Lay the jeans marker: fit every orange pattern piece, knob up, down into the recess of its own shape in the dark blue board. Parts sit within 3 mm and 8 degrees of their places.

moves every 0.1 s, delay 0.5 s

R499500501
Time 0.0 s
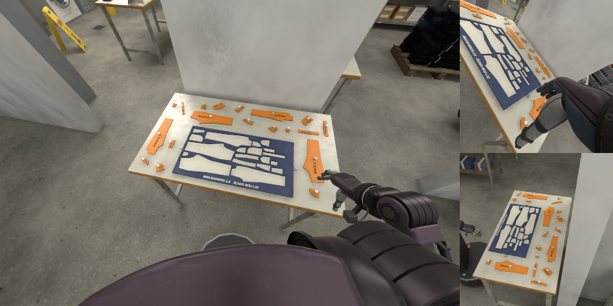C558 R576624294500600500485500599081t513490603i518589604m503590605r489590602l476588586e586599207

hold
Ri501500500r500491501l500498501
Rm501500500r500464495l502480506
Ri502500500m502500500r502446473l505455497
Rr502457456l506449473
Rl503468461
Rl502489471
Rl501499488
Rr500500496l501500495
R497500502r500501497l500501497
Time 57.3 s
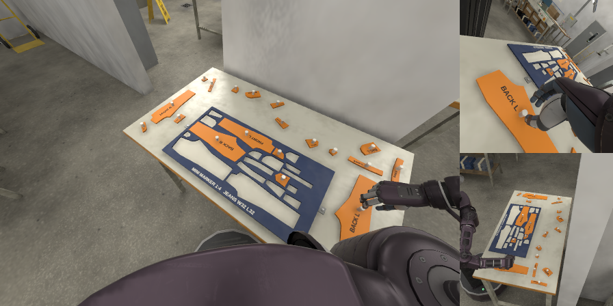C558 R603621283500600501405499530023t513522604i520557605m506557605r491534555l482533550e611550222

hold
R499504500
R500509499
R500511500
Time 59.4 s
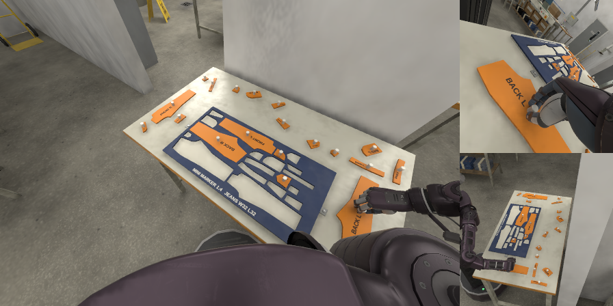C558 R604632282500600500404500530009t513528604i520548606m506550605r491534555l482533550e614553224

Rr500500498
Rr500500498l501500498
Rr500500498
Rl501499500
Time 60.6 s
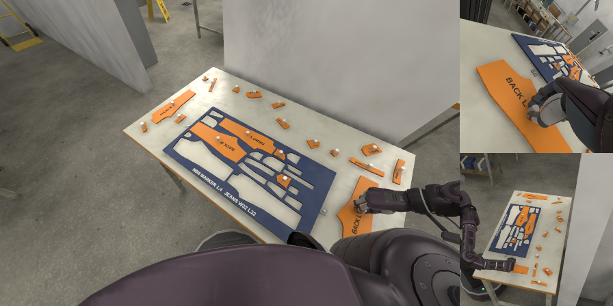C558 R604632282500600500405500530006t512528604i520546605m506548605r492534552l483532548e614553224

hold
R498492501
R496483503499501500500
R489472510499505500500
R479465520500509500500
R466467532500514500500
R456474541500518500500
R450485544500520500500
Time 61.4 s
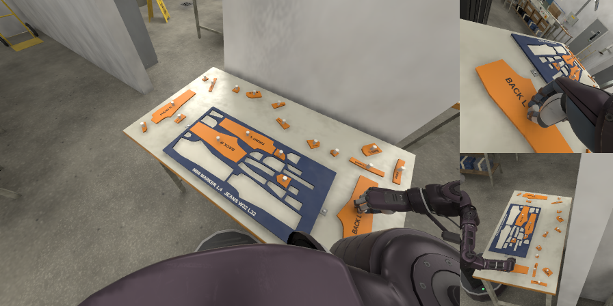C558 R604631282500600500404500530006t512528604i520546605m506548605r492534552l483532548e614553224

R448494542500521500500
R447499538500521500500e506499541
R447500535501519500500e505506543
R445500532501519500500e503513548
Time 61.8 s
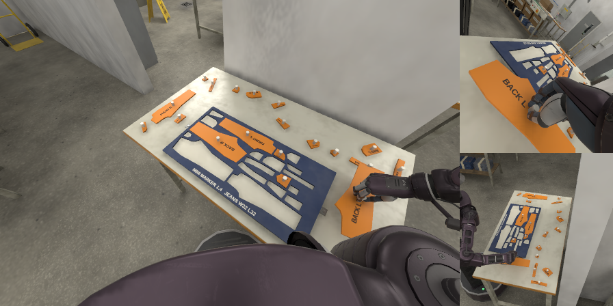C558 R596619290500600500409501541006t512529604i520546605m506548605r492534552l483532548e614548223

R444500530501519500500
R443500529501520500500
R440499528501521501500
R437499526501522501500
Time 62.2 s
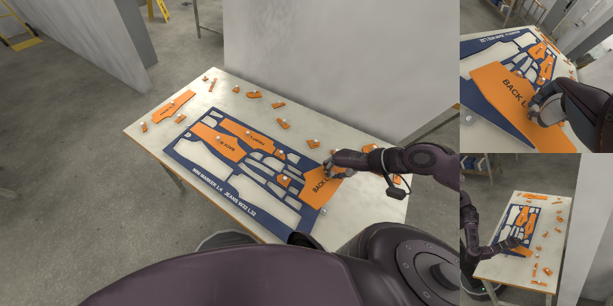C558 R575615307501600498424502566006t512529604i520546605m506548605r492534552l483532548e616546237

R436499523501522500500
R435499519501521500500e448519578
R436499516500521501500e437506573
R435499512500520501500e422473572
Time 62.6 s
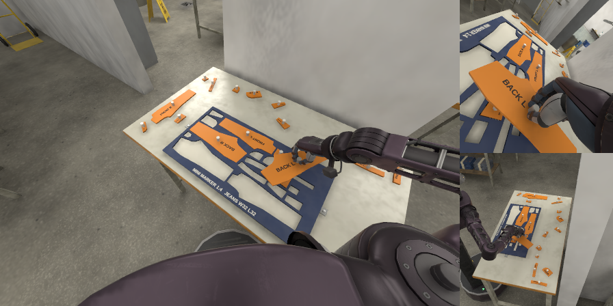C558 R552615319501600499444502583006t512529604i520546605m506548605r492534552l483532548e615552260

R435499509500520500500
R438501508501520499500e398446546
R435507504501521499500e392458529
R436514501501520500500e400481513
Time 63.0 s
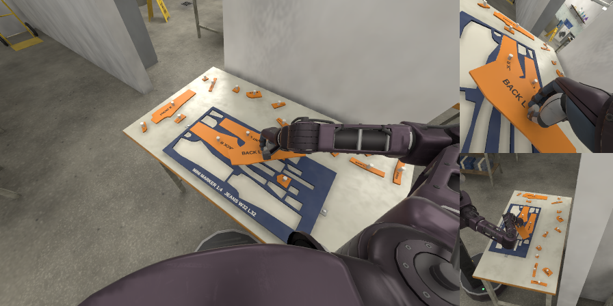C558 R526615328500600499472501596006t512529604i520546605m506548605r492534552l483532548e599560293

R439522497500518500500e411500501
R451523495500515501500e429505494
R468516496500509501500
R485508497500504500500
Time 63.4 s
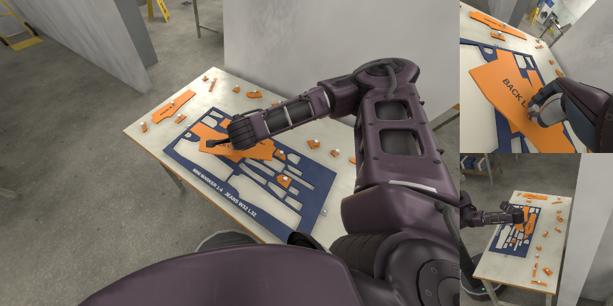C558 R500616333500600499501501600006t512529604i520546605m506548605r492534552l483532548e562546318

R495503498
hold
hold
hold
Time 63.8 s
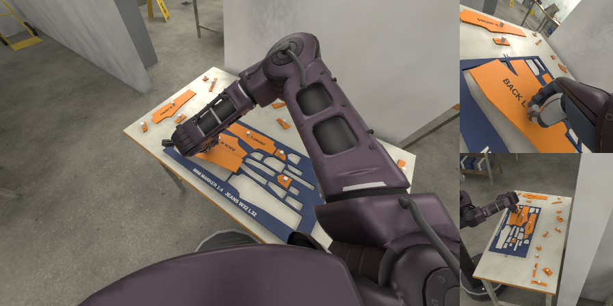C558 R476624333500600500527500596006t512529604i520546605m506548605r492534552l483532548e525542320

hold
hold
hold
hold
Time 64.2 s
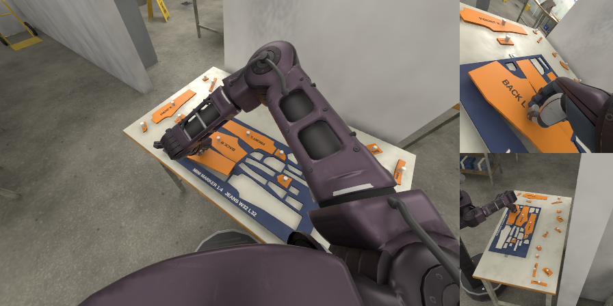C558 R472626332500600499531501595006t512529604i520546605m506548605r492534552l483532548e520544319

hold
hold
hold
R500499498
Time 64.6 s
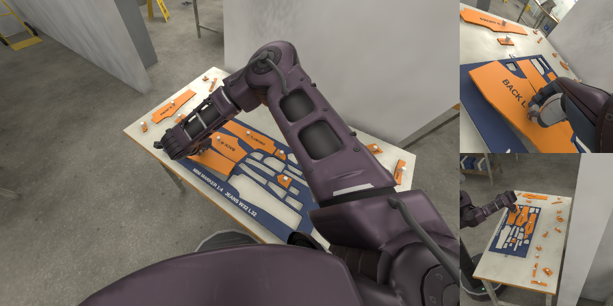C558 R472626332500600499531501595006t512529604i520546605m506548605r492534552l483532548e520544319

hold
R500499498
hold
R500499499
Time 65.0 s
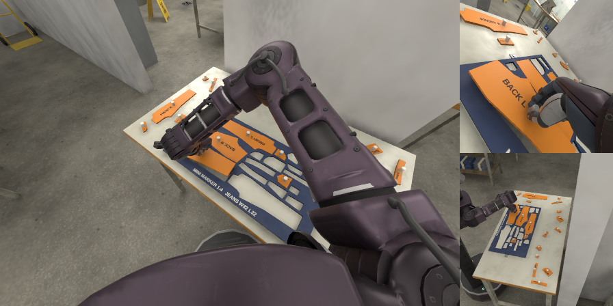C558 R472626332500600499531501595006t512529604i520546605m506548605r492534552l483532548e520544319

hold
hold
hold
hold
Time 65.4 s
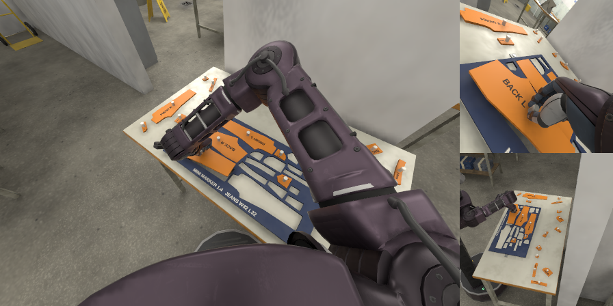C558 R472626332500600499531501595006t512529604i520546605m506548605r492534552l483532548e520544319

R500499499501504500500
R500498499501507500500e493498498
R499499499500507500500
R499499499500507500500e491495497
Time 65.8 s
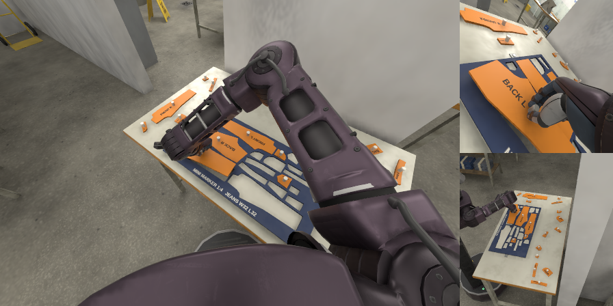C558 R473626332500600499531501595006t512529604i520546605m506548605r492534552l483532548e520544319

hold
hold
hold
hold
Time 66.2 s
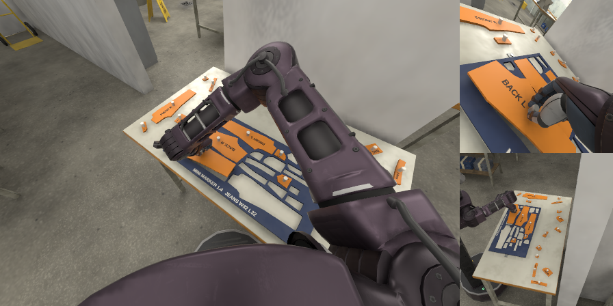C558 R473626332500600500537500593006t512529604i520546605m506548605r492534552l483532548e518544319

hold
hold
hold
hold
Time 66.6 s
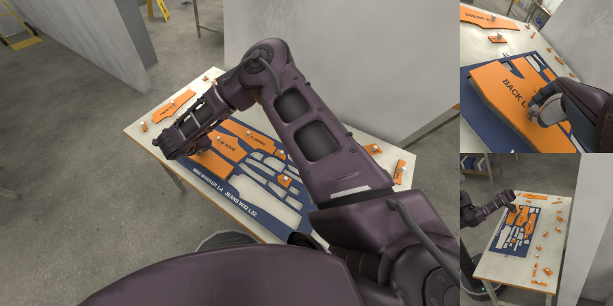C558 R473626332500600500541500591006t512529604i520546605m506548605r492534552l483532548e517543318

hold
R500503498502500499500
R500506497504500499500e490501497
R499508497
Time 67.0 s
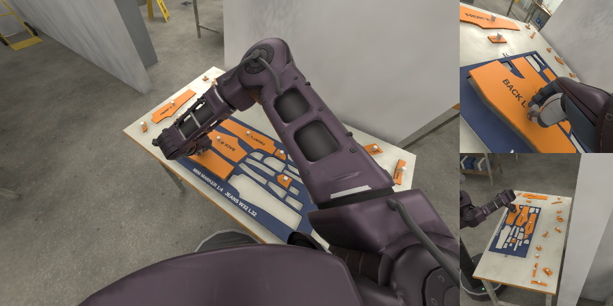C558 R473626332500600500541500591006t512529604i520546605m506548605r492534552l483532548e517543318

R499507498502500500500
R500506499
hold
hold
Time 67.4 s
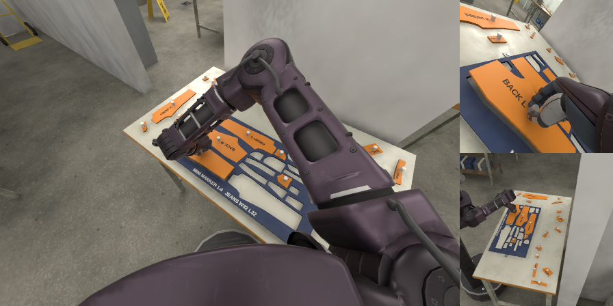C558 R473627332500600501541499591006t512529604i520546605m506548605r492534552l483532548e516543318

hold
hold
hold
hold
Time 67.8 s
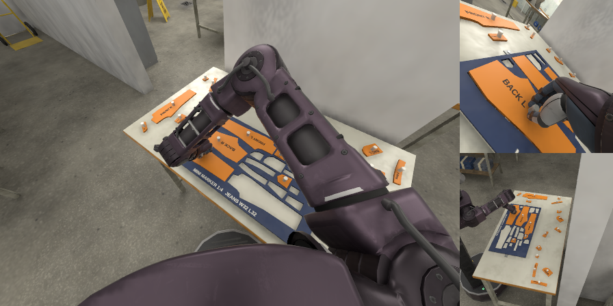C558 R473630332501600504541496591006t512529604i520546605m506548605r492534552l483532548e514545317

Rt500502500i500499500m500499500
Rt500501500i500499500m500499500
Rt500498500i500502500m500502500
R500497499t500496500i500504500m500505500
R500490499t500492500i501512500m500509500r500500501l500500501
R503483500499500500500t501494500i500510500r500500502
R513476501t501497500
R527473503499500500500i499501500r500500502e522466501
R543480505l500501501e530462500
R555491507499500500500e542475502
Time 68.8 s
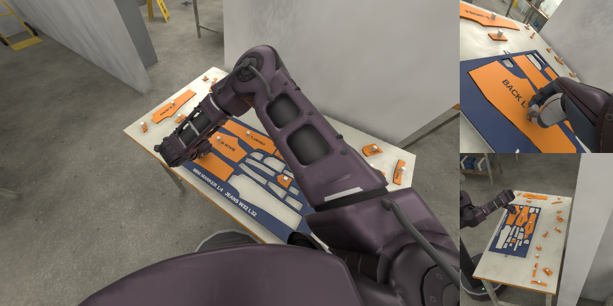C558 R473630332501600504541496591010t512527604i520548606m506550605r492534552l483532548e514545317

R562498508r500500501e557490504
R563500508499500500500e560496501
R563500508e560494496
R562499508499500500500e559493490
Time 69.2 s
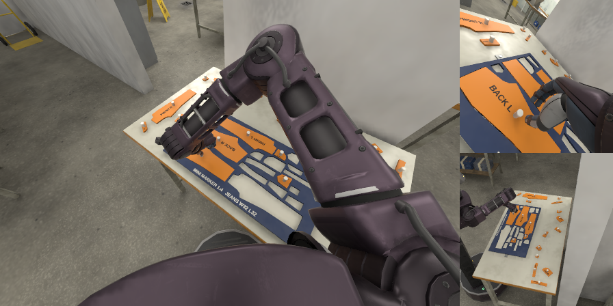C558 R478621332501600503541497591024t512521604i520558606m506557606r492534554l483532549e520536318

R562499507e564499485
R562500507e574511478
R563500508e580523469
R563500508e578530459
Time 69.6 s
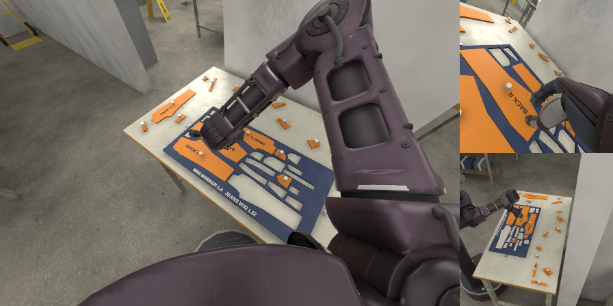C558 R503619336500600502541498591023t513521604i520557606m506558606r492534555l482533550e541529319

R562499508499501500500e572532450
R562500507e561533445
R563501507e548532445
R563502508e537527449
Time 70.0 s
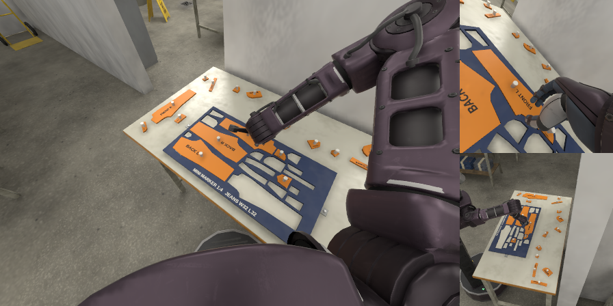C558 R529619340499600501541499591023t513521604i520557606m506558606r492534555l482533550e569529313

R559509507e524518461
R552515506e513511473
R534515504e506508485
R518511503
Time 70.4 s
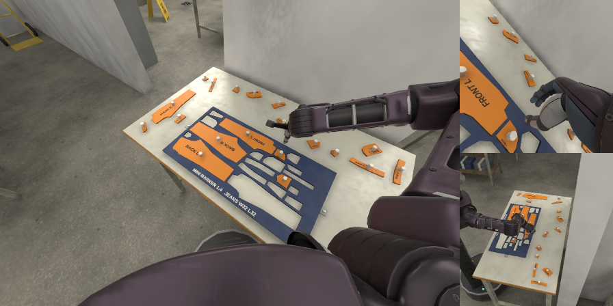C558 R555619344499600500541501591023t513521604i520557606m506558606r492534555l482533550e598542294

R506506501
hold
hold
R499499500
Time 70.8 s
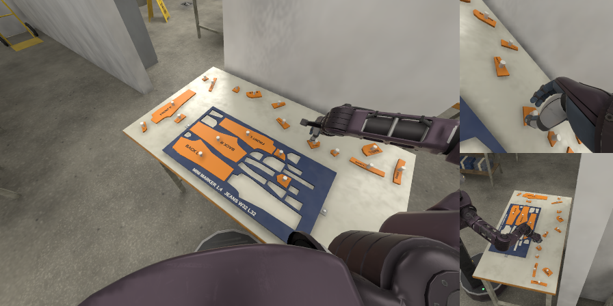C558 R579622347499600500541501591023t513521604i520557606m506558606r492534555l482533550e609550278

R499499500
hold
hold
hold
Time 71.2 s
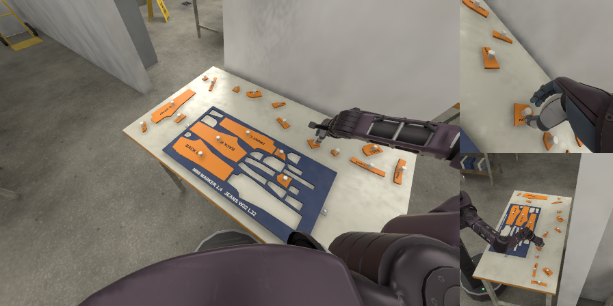C558 R585625348499600500541500591023t513521604i520557606m506558606r492534555l482533550e610551276

hold
R498499500
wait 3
R499505500t500505500i500494499m500494499
R500510500
R500513500i500494500m500494500
R500512499t500504500i500496500m500496500
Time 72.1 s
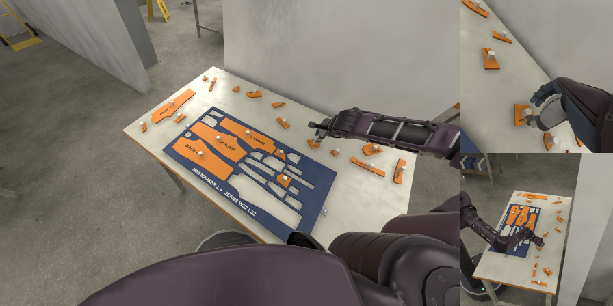C558 R584625348499600500541500591023t513521604i520557606m506558606r492534555l482533550e610551276

R499509499t500504500i500496500m500496500
R499505500t500504500i500495500m500495500
R499502500t500504500i500495500m500495500
Rt500499500i500495500m499501500
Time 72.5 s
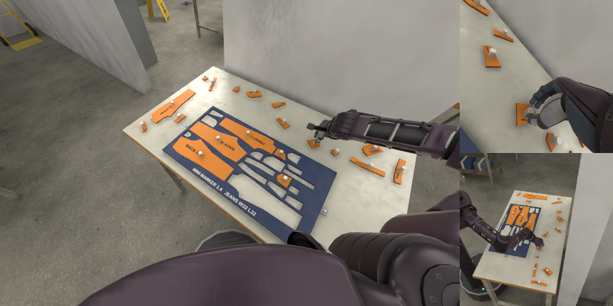C558 R585628348499600500541500591014t513525604i520552605m506553605r492534555l482533550e610551277

Rt500504499i500499499m499498499
Rt500506498i499499499r500500498l500500499
Rt501507498m500496499l500500498
Ri499498499r500500497
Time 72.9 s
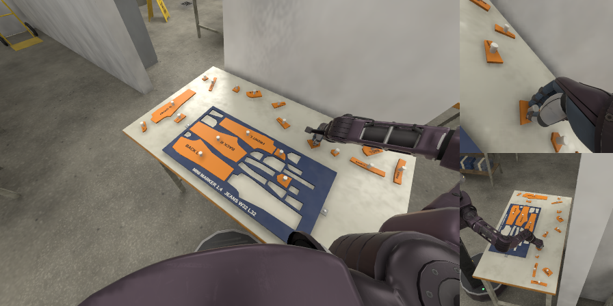C558 R585631348499600500541500591007t513528605i520547606m506548606r492534555l482533550e609552279

Rl500500498
Rt500505499i500497499r500500498l500501498
Rl501499500
Rt500504499m500498499r500501499l501500500
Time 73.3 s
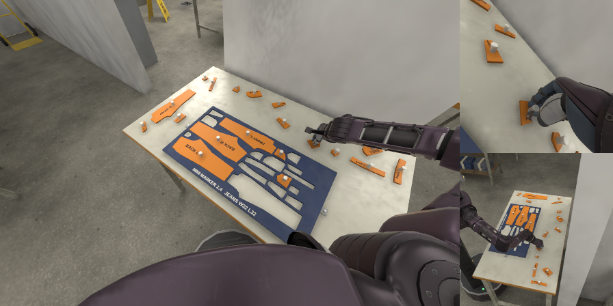C558 R585631348499600500541500591006t513529604i520546605m505548605r492534554l482533549e609552279

Ri499498500
Rl501500500
hold
Rt500505499
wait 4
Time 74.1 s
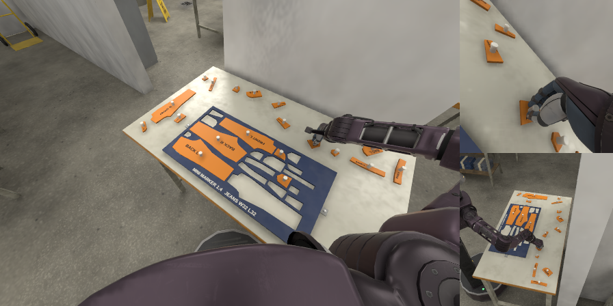C558 R585631348499600500541500591006t513529605i520546606m505548605r492535551l483533547e609552279

R498492499500497500500
R496483497500492500500
R492473495500483500500
R489468492500473500500
R486473490500466500500
R485483489500462500500
R485493490500460500500
R485498490500460500500
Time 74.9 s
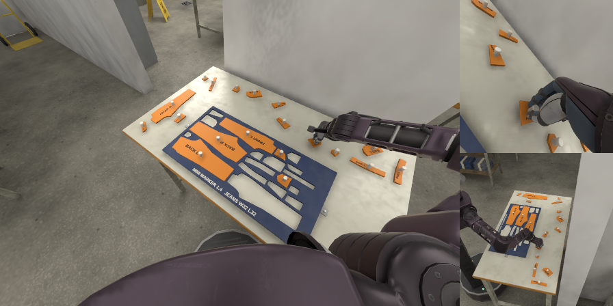C558 R584627347500600500534500594006t513529605i520546606m505548606r492535551l483533547e610552276

R485500490500460500500
R484500490500460500500
R484500490500460500500
R484500489500460500500
